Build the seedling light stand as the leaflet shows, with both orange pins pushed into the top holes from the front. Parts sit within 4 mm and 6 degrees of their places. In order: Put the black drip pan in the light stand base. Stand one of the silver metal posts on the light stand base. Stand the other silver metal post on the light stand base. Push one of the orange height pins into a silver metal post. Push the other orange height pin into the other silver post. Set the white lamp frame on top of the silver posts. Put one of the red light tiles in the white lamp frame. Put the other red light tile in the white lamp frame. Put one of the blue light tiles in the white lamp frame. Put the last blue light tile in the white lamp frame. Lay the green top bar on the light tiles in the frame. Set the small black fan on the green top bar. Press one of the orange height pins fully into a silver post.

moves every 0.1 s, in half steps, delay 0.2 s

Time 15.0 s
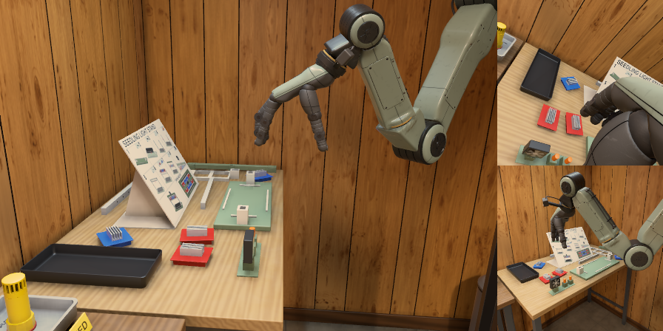C515 R524541447500600500407500538115t519487648i527625649m505626650r484626645e604545473

hold
Rt500498500i500503499m500501500
Rt500490496i500512494m500507496r500503498
Rt499481489i500521487m500513491r500510494
Rt502475483i500525481m500522484r500520487
Rt503479484i500520482m500522483r500522484
Rt501487488i500512487m500514488r500519484
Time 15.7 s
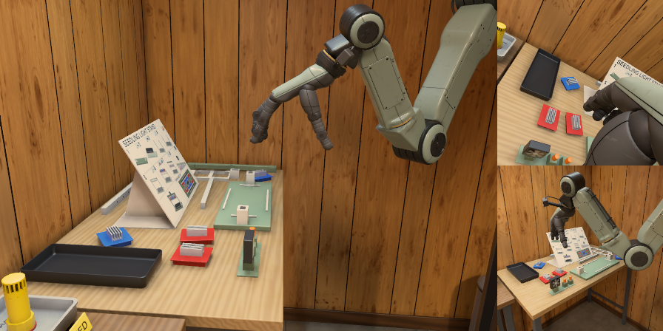C515 R524541447500600500407500538115t519469638i527644639m505639641r484636639e604545473

Rt497494494m500509492
Rt498498497i500501498r500506494
Rt499500499i500499500m501500500r500501500
R498504506500496500500t500505503i500495505m500495505r500495505
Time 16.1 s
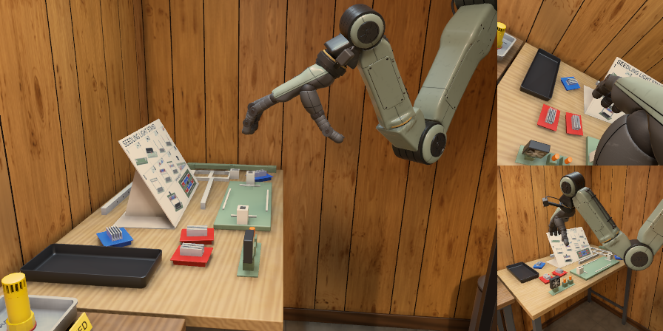C515 R524540447500600500407500538115t519456626i527655626m505655628r484655624e604545473

R493512512500488500500t500507507i500492507m500491508r500491508
R488522523500478500500t500510510i500490510m500489510r500489510
R483530533500472500500t500511509i500489510m500489509
R484534535500470500500t500505504i500496504m500495504r500495504
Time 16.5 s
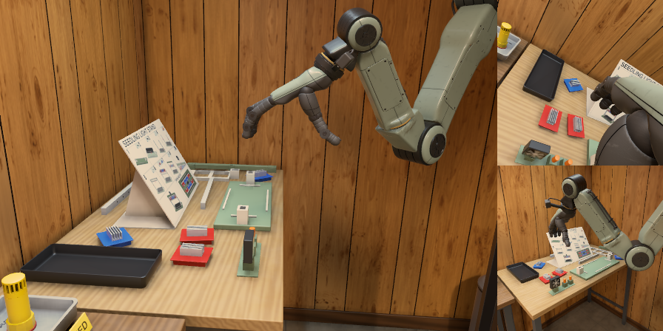C515 R523543450500600500404500529115t519463632i527648633m505647635r484647631e605546477

R485532534499470502500i500495503m500497502r500496503
R487526528499474502500i500497502m500499501
R490518520500482500500t500501500
R493512512500490500500
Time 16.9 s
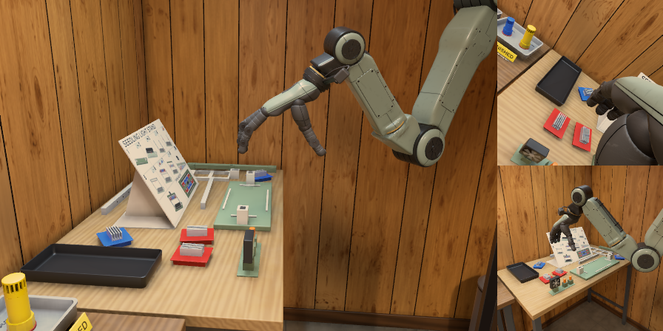C515 R519550457500600500400500507115t519469637i527641639m505641640r484641636e609550485

Rt500504501
Rt500501501i500498501m500499501
Rt500506503i500496502m500497501
Rt500500501i500501500m500500499
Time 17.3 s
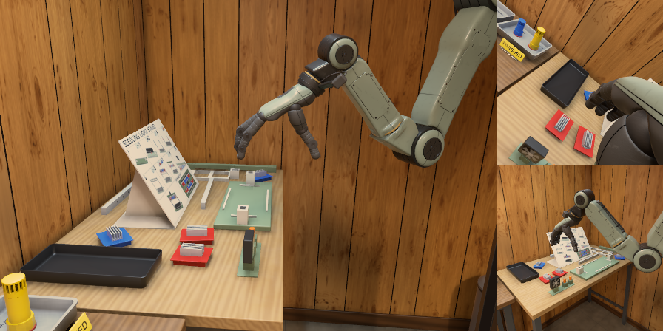C515 R518552459500600500400500502115t519472638i527639640m505640641r484641637e610550487

Rt500501500i500502499m500501499 B502500501
B508500504
B516500509
R496502502 B524500514
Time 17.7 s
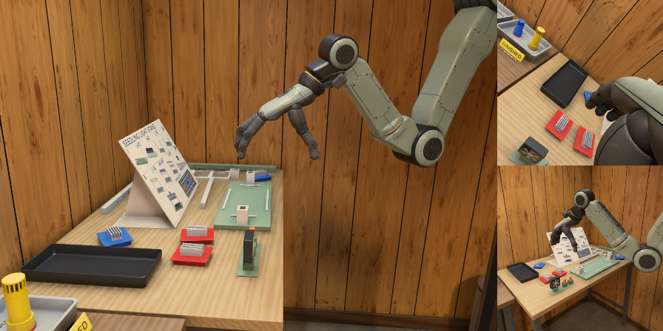C515 R518551458500600500400500502115t519473639i527639640m505640641r484641637e608550487

B531501519
B538501523
R498500499500498500500 B544501524
B550501526
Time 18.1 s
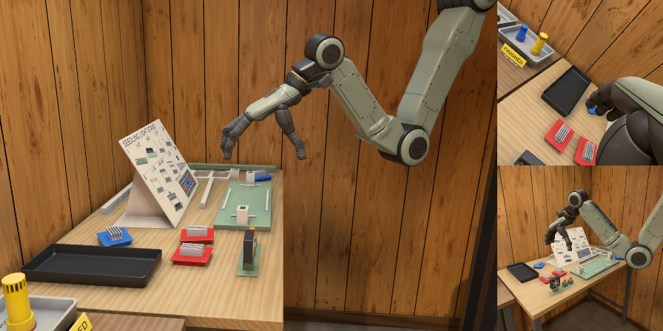C515 R507552455500600500400500496115t519473639i527640640m505640641r484641637e596550489

B554501530
R497502500 B557502533
B559502535
B561502534
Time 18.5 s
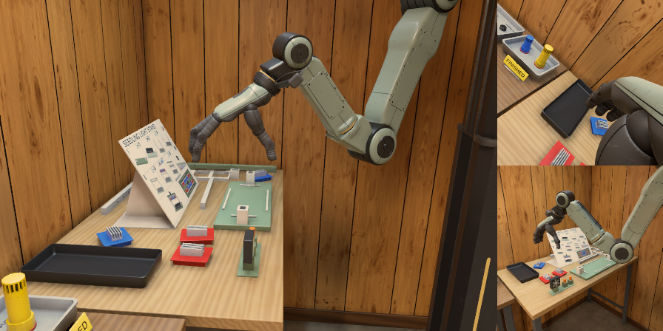C515 R489551449500600500401500486115t519473639i527640640m505640641r484641637e575550490

B561502533
B561502534
B559502533
B557502532
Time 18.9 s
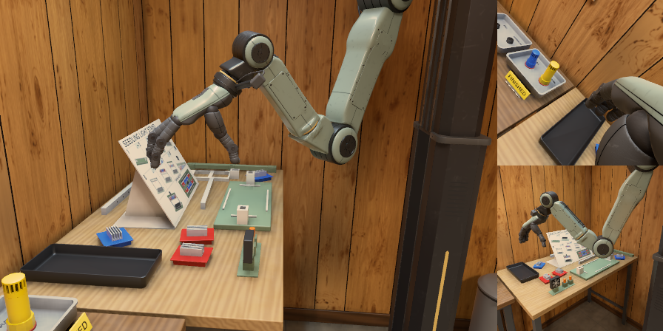C515 R469552439500600500403500476115t519473639i527640640m505640641r484641637e550550490

B553502529
B548501526
B542501523
B536501521
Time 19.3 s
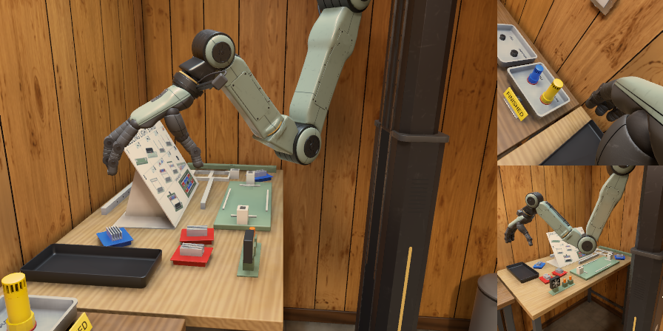C515 R452552429500600500406500467115t519473639i527640640m505640641r484641637e529550487

B529501517
R502498501 B522501511
B515501507
R503498502
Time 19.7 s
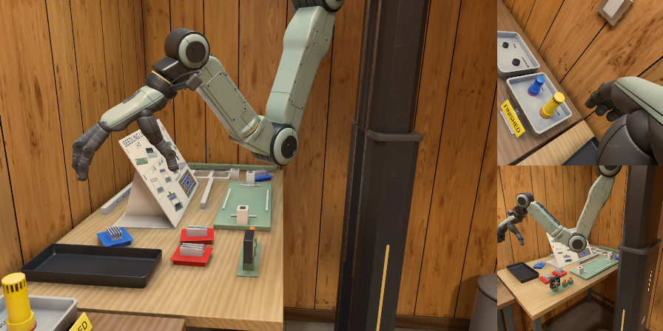C515 R443552423500600500408500462115t519473639i527640640m505640641r484641637e516550485

hold
hold
hold
hold
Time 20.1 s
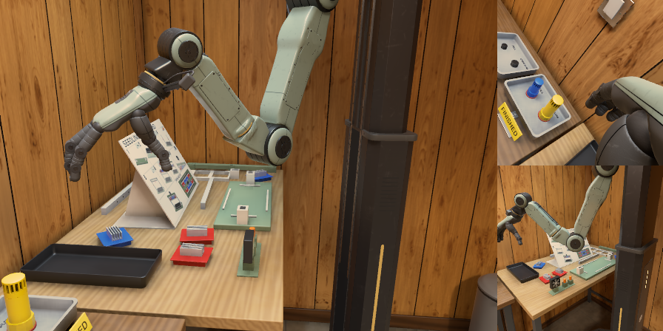C515 R443551423500600500408500462115t519473639i527640640m505640641r484641637e515550485

hold
hold
hold
R494512508500492500500 B500500500
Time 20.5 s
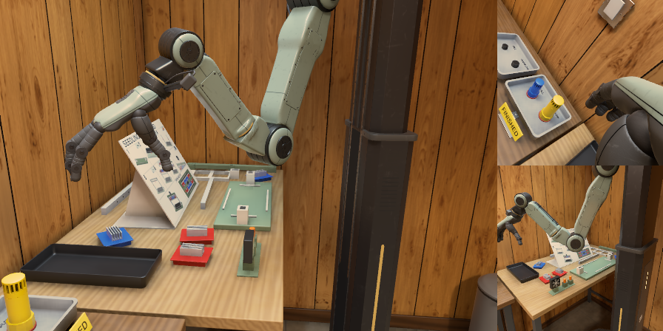C515 R442552423500600500408500461115t519473639i527640640m505640641r484641637e515550485

R484528515500484500500
R471544523500476500500
R462552531500470500500
R461554536500466500500
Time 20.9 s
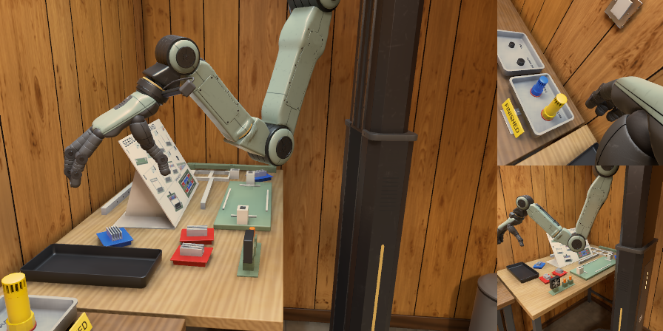C515 R439557425500600500413500451115t519473639i527640640m505640641r484641637e515551489

R461552536500466500500
R462548534500468500500
R462546534500468500500
R463544533500466500500
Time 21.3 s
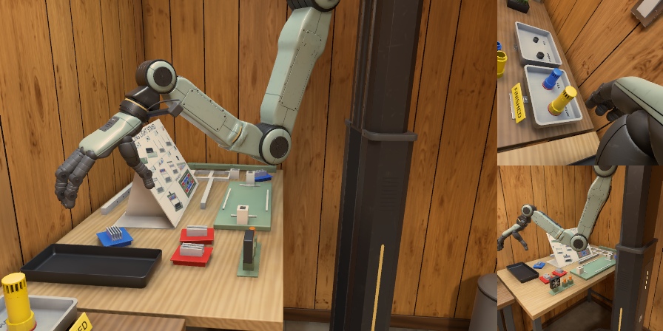C515 R431569433500600501428501430115t519473639i527640640m505640641r484641637e514552495

R463544533499466502500
R463546533499468502500
R463548533500468500500
R465546531500466500500
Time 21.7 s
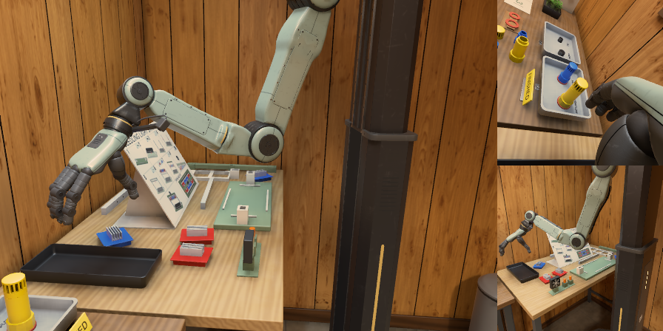C515 R422579441500600501449500414115t519473639i527640640m505640641r484641637e509551498

R467542528497466500500
R473540523499468502500
R479542519500468500500
R483552513500470500500
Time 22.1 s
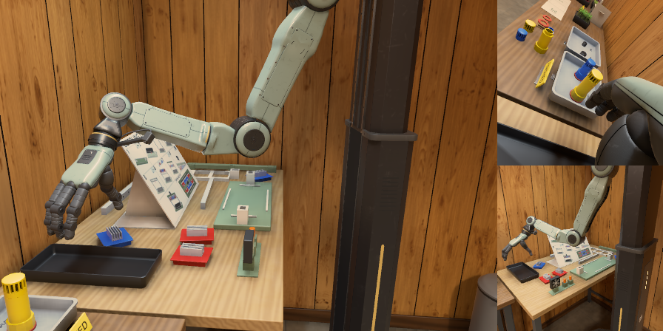C515 R415589447500600500473500404115t519473639i527640640m505640641r484641637e500548500

R486564509500476500500
R494560505502486501500
R498544503
R500524500
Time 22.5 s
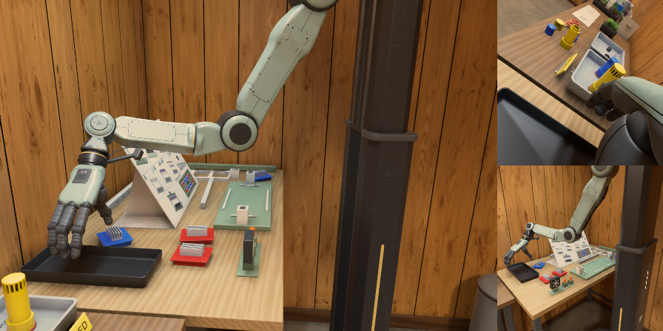C515 R412602449501600500491500400115t519473639i527640640m505640641r484641637e493544500

R502506501499500502500
R500498500
R500498500500500500500
R500502500
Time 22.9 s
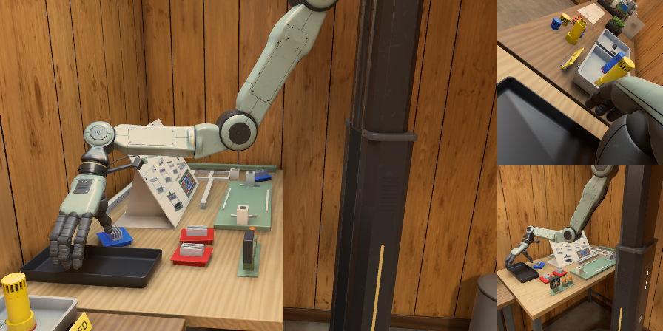C515 R412605449500600500492500400115t519473639i527640640m505640641r484641637e493544500

R500516503500498500500
R501528506
R499534504501498498500
R499534502
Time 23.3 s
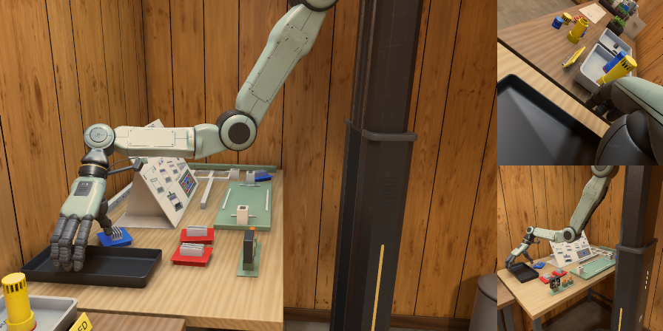C515 R413608450500600500493500400115t519473639i527640640m505640641r484641637e493544500

R500532500
R501528498
R500516500
hold
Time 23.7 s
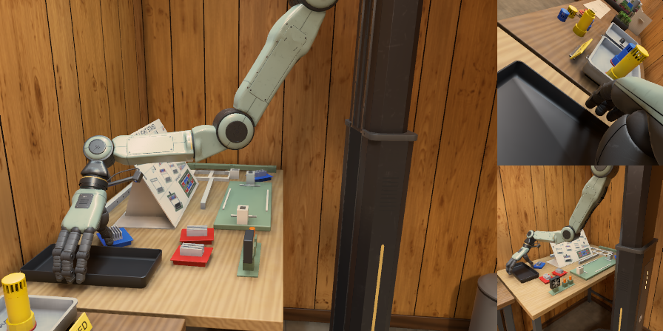C515 R412615450501600500493500400115t519473639i527640640m505640641r484641637e491543499

hold
Rt500501501i500498501m500499501r500497502
Rt500504504i500494504m500495504r500494504
Rt500508505i500491506m500492506r500491506
Rt500510507i500489507m500489507r500490506
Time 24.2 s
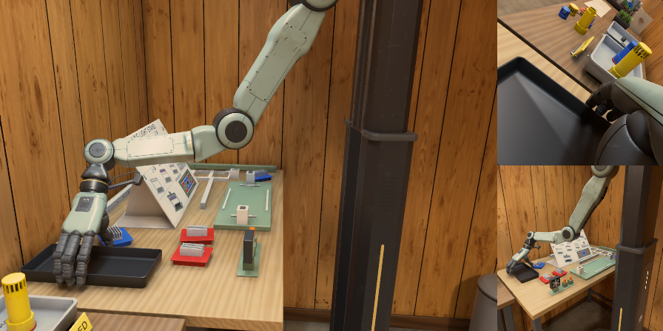C515 R412616450501600500493500400115t519474639i527639641m505640641r484639638e491543500

Rt500509505i500489506m500489506r500489505
Rt501499500i500500499m500489503r500494503
R502504501t501506502i500493502m500501499r500496501
Rt500512503i500491503
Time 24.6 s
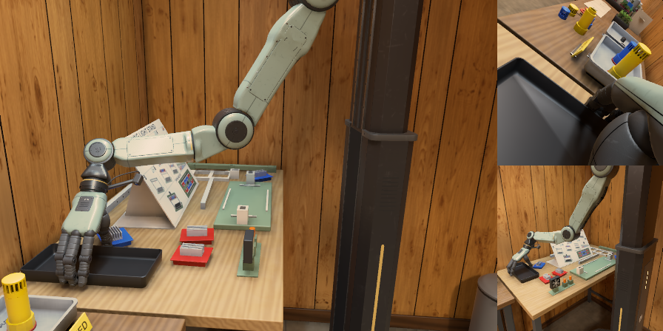C515 R412615450500600500493500400115t519479644i527633646m505628649r484627645e491543500

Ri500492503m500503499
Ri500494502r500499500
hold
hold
